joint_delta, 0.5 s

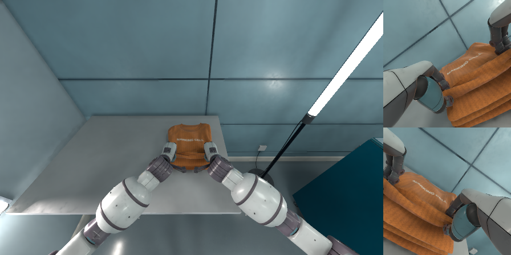R joints 24 33 -43 120 -12 -68 56, 602 -94 89, 34 1 -94, 94 1 34, 5, tips 19 47 151, 30 72 153, 6 74 153. L joints 18 29 -36 121 -12 -66 49, 601 112 89, 34 1 -94, -94 0 -34, 6, tips 26 -47 152, 30 -74 154, 6 -73 153. Torso joints 550. Base. Head 0 43. Camera 136 0 755, 73 0 -68, 0 -100 0

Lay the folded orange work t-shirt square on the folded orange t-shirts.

R486501503511487491508495t505514495i499490497m500496498 L491504497507494509500494t497484494i500512496m500504498 B500500500
